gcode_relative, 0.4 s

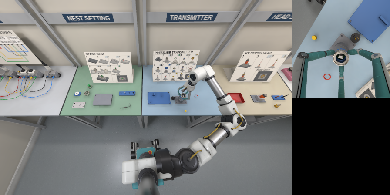R 518 -391 949, 0 0 -100, 100 3 0, 44, tips 0 -29 199, 24 14 199, -24 15 200. Base. Camera 129 -18 1778, 44 -5 -90, -11 -99 -1

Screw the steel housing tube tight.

G91 G1 X-0.1 Y0.2 Z-1.0 A0.2 B0.1 C-50.7 S26.5
M100 (thumb) 0.0 7.2 -1.7
M100 (index) -10.8 -5.6 -2.7
M100 (middle) 9.4 -5.7 -2.7
